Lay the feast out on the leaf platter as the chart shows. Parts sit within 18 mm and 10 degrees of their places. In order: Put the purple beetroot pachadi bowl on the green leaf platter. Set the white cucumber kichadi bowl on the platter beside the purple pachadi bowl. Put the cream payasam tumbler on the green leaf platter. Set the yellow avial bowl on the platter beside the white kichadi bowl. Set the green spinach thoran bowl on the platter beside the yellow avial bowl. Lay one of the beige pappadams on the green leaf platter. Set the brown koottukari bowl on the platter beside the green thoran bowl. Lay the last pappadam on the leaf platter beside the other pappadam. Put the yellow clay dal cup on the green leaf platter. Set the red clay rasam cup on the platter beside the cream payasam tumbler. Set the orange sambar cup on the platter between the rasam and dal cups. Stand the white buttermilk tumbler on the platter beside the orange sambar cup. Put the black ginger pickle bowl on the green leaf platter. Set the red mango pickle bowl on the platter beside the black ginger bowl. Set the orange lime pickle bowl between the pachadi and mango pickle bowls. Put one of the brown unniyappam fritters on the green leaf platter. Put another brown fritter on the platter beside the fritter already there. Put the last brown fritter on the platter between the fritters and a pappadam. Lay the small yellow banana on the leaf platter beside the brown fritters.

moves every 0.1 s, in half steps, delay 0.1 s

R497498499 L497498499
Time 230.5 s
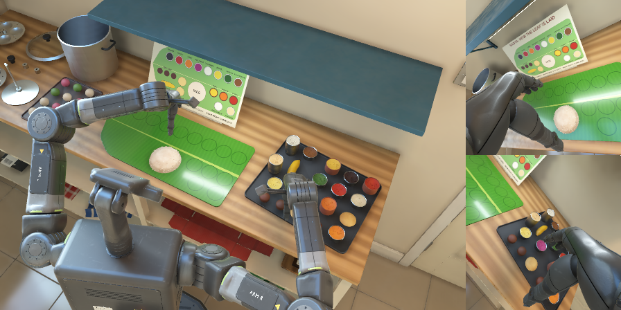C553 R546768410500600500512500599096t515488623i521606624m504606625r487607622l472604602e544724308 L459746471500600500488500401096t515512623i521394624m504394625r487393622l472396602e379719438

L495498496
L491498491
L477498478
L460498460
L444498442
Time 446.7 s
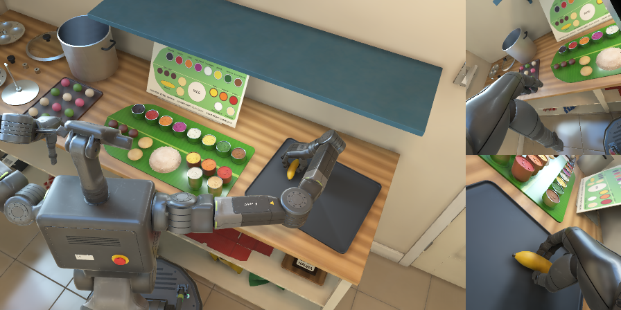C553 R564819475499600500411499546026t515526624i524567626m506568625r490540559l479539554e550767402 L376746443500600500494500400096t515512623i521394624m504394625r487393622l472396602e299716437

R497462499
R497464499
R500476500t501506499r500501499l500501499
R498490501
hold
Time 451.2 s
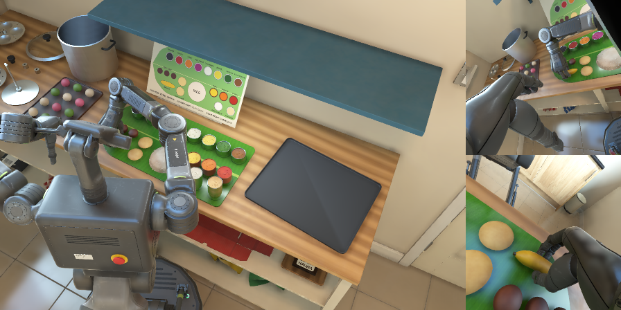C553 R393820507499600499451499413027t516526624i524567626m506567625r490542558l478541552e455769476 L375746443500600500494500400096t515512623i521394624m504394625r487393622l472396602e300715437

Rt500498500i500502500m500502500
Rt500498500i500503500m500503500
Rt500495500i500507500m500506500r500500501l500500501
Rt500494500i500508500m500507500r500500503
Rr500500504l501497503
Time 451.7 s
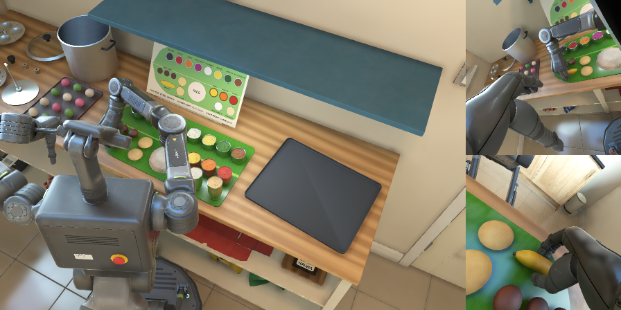C553 R393820507499600499451499413036t516521625i524573626m506572625r490542558l478541553e455769476 L375746443500600500494500400096t515512623i521394624m504394625r487393622l472396602e300715437

R505496497i500502500r500500504l501498504
R507496496r500500503l500499503
Rl500500502
R503498496r500500502l500500502
hold
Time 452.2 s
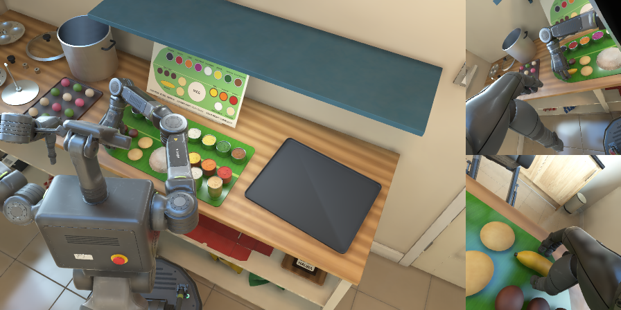C553 R394820506499600499451499413044t516518624i524576626m506576625r490542563l478539557e456769476 L375746443500600500494500400096t515512623i521394624m504394625r487393622l472396602e300715437

Rl501500502
R502494499r500499501l501500502
R502484499
R505470497r500499501
R511452494500504500500
R523440492500512500500r500499501
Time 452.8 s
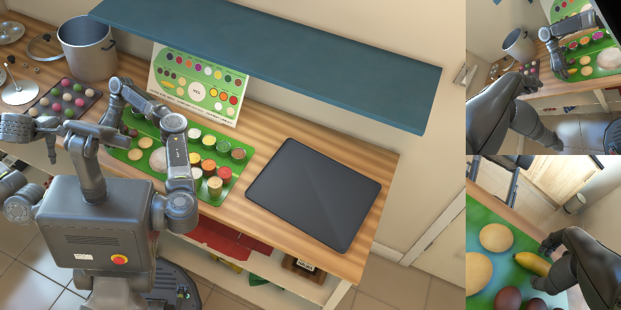C553 R394817506499600499451499413044t516518624i524576626m506576625r490541565l479539560e457768476 L375746443500600500494500400096t515512623i521394624m504394625r487393622l472396602e300715437

R545430487500524500500e582468506
R563430482500534500500e612468501
R573432479498538501500e621470492
R575444478498540501500
R573458479500540500500
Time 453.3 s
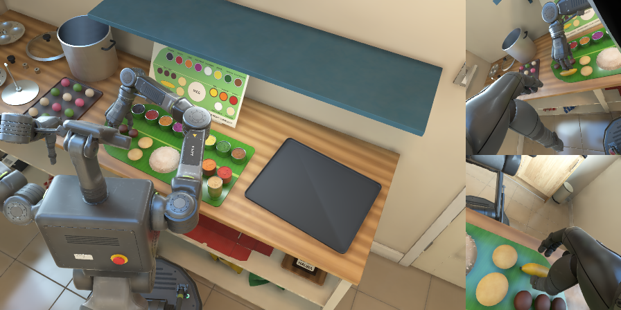C553 R405801503499600499433499426044t516518624i524576626m506576625r490540566l479539560e479761476 L375746443500600500494500400096t515512623i521394624m504394625r487393622l472396602e300715437

R570476478500538500500
R567488480498538501500
R557496483498532501500e578496467
R539500488500520500500
R520498494500510500500
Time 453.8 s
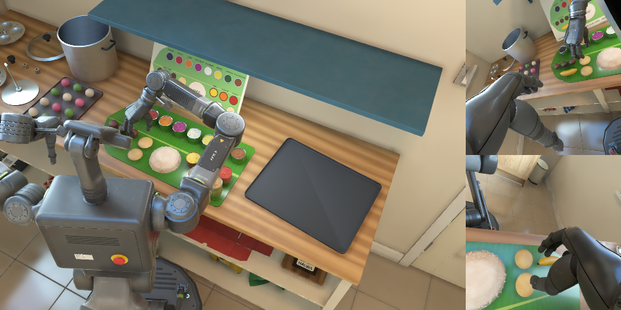C553 R421795498499600500413499450044t516518625i524576626m506576625r490540566l479539560e504759469 L375746443500600500494500400096t515512623i521394624m504394625r487393622l472396602e299716437

hold
R501498497
R501498497
hold
hold
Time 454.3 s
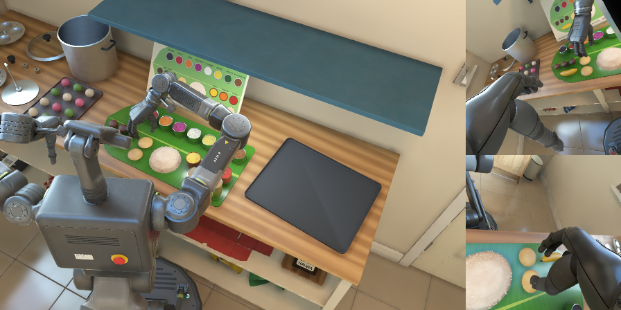C553 R425795497499600499410499456044t516518625i524576626m506576625r490540566l479539560e507758467 L375746443500600500494500400096t515512623i521394624m504394625r487393622l472396602e299716437

hold
hold
hold
hold
hold
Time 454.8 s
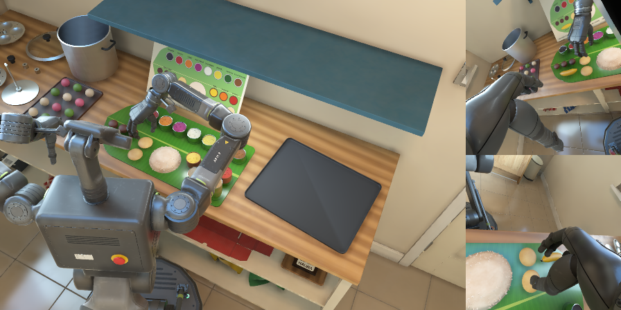C553 R425795497499600499410499456044t516518625i524576626m506576625r490540566l479539560e507758467 L375746443500600500494500400096t515512623i521394624m504394625r487393622l472396602e299716437

done
